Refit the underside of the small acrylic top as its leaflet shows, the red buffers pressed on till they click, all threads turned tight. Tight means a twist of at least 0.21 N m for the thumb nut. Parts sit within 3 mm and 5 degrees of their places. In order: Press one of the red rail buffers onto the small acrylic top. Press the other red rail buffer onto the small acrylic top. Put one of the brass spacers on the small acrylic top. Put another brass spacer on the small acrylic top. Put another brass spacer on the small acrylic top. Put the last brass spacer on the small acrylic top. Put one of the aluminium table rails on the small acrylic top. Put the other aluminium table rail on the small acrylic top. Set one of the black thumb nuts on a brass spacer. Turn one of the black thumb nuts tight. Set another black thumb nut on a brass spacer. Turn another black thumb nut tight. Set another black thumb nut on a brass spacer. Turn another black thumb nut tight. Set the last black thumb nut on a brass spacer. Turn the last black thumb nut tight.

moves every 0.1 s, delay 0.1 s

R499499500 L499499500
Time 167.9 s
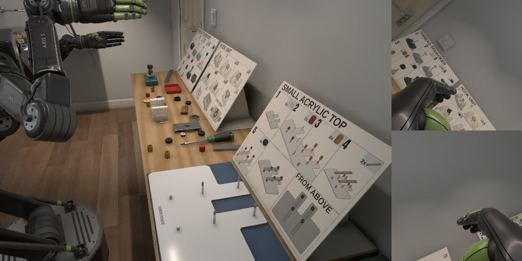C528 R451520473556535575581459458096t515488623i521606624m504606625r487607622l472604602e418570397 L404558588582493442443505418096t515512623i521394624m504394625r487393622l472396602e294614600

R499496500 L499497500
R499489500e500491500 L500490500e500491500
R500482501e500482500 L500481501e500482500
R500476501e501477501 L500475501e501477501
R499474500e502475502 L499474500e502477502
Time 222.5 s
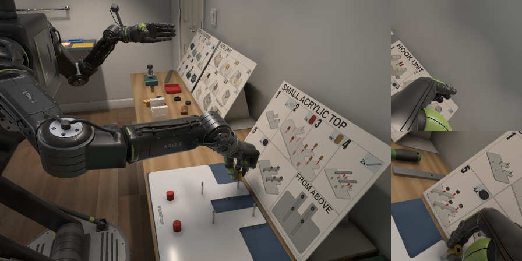C528 R528620414507600503571493570008t515535624i524555625m507560626r490543555l478542551e442565361 L466542536564493423424505436096t515512623i521394624m504394625r487393622l472396602e362598576

R499513500
R499516501t501510497i499500500m499491496
R499515501
R499511500i499499500m499490496
R498507500t500510497m499491496
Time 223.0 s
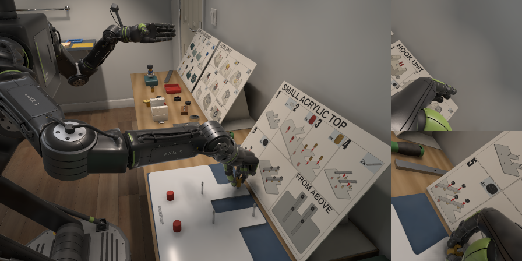C528 R528627414506600503571493570008t515535624i523555625m507560626r490543555l478542551e442567363 L466542536564493423424505436096t515512623i521394624m504394625r487393622l472396602e362598576

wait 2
R499500500t500508498m500493497
Rt500503499i500499500m500497499
Rt500499500i500501500m500501500
Rt500497500i500504500m500503500
Rt500495500i500506500m500505500
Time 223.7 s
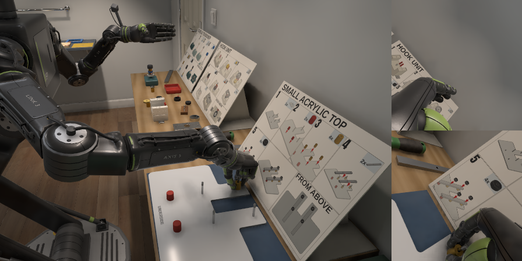C528 R528629414507600503571493570010t515533624i523556625m506561626r490543555l478542551e442568363 L465542536564493423424505436096t515512623i521394624m504394625r487393622l472396602e362598576

Rt500492500i500512500m500507499r500498504l500498504
Rt500491500i500509500m500505499r500499503l500499503
Rt500492500i500505500m500502500r500498507l501498506
Rt500494500r500499504l501499503
Rl500500502
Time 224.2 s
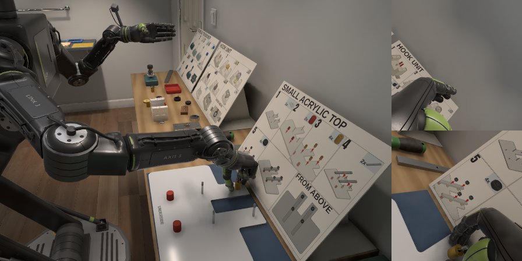C528 R528629414507600503571493570027t515525624i523567625m506568625r490541561l478540555e442568363 L465542536564493423424505436096t515512623i521394624m504394625r487393622l472396602e362598576

Rm500499500r500500502l500500502
Rt499499501
Rr500500502
R499497500i500501500m500501500r500500502l500500502
R499483500r500500502
R496467502500499499500t500501500e499484492
R483463512500497499500t500502500m500501500
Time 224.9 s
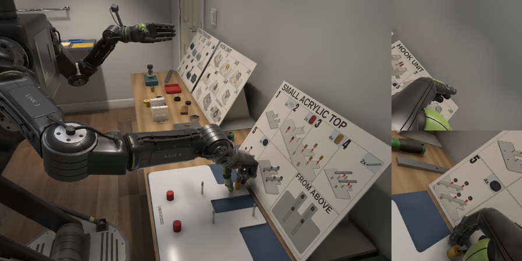C528 R528626414506600503571493570030t515523625i523567625m506568625r490540565l478539559e442567362 L466542536564493423424505436096t515512623i521394624m504394625r487393622l472396602e362598576

R468470523500494500500
R459481530500492501500
R456490533500491501500
R455497533500490501500
R455499533501489501500
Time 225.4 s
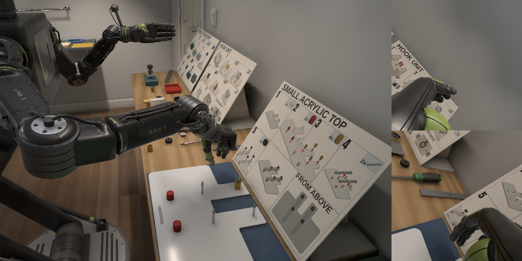C528 R511613426506600504563493577028t515525625i523568625m506568625r490540566l478539559e438561356 L465542536564493423424505436096t515512623i521394624m504394625r487393622l472396602e361597575

R455500533501489501500
R454500534500490501500
R455500534500490500500e503502503
R455500534501490501500e505503505
R455500533501490501500
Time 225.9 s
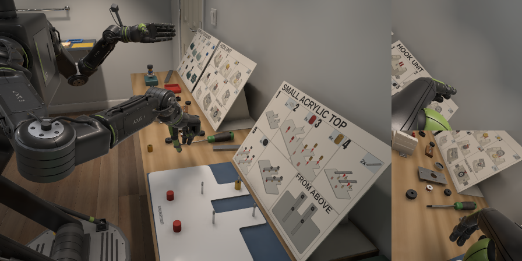C528 R487614444505600505547493588028t515525625i523568625m506568625r490540566l478539559e437562355 L465542536564493423424505436096t515512623i521394624m504394625r487393622l472396602e361598575

R455501533500490501500
R455503533500490501500
R458505532501491501500
R469512523501494500500
R480517514500497500500
